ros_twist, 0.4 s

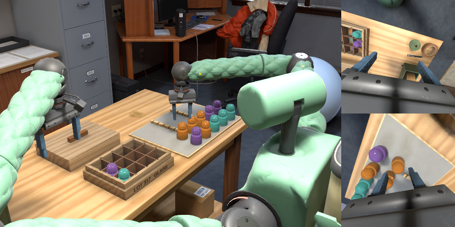R 663 -414 117, 0 0 -100, 73 68 0, 56. L 610 275 327, 0 0 -100, 0 100 0, 110. Base. Camera -214 875 883, 53 -73 -43, -81 -58 -2

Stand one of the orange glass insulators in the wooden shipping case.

right_twist: {linear: {x: -0.001, y: -0.005, z: -0.002}, angular: {x: 0.00, y: 0.00, z: 0.00}}
right_gripper: {position: 0.056}
left_twist: {linear: {x: 0.000, y: 0.002, z: -0.001}, angular: {x: 0.00, y: 0.00, z: 0.00}}
left_gripper: {position: 0.110}
cmd_vel: {linear: {x: 0.000, y: 0.000}, angular: {z: 0.000}}
